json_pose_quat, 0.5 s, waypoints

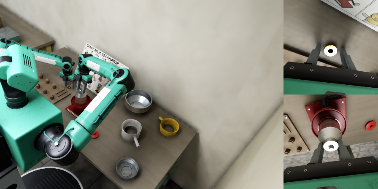R 476 130 179, -26 -3 -96, 2 -100 2, 37. L 562 370 3, 0 0 -100, 28 -96 0, 52. Base. Camera -200 -720 1171, 63 38 -67, 62 -77 15
{"right": {"position": [0.476, 0.130, 0.179], "rotation": [0.014, 0.991, 0.010, -0.133], "gripper": 0.037}, "left": {"position": [0.562, 0.370, 0.003], "rotation": [0.002, 0.990, 0.140, 0.000], "gripper": 0.052}, "base": [0.000, 0.000, 0.000]}

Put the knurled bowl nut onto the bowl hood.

{"right": {"position": [0.476, 0.130, 0.180], "rotation": [0.013, 0.991, 0.010, -0.133], "gripper": 0.050}, "left": {"gripper": 0.024}, "base": [0.001, 0.000, -0.001]}
